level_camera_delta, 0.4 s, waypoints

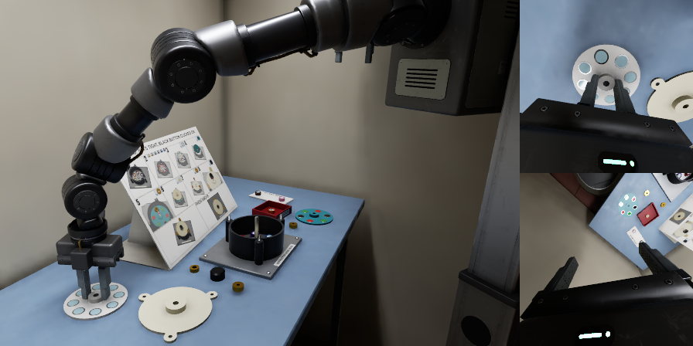R 289 -9 1198, 0 100 0, -88 0 -48, 110. L -322 458 650, 0 100 0, 100 0 -5, 29. Base. Camera 479, 1 29 96, 100 -2 0

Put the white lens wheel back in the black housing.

R500500500 L519467504500502500472 B500500499
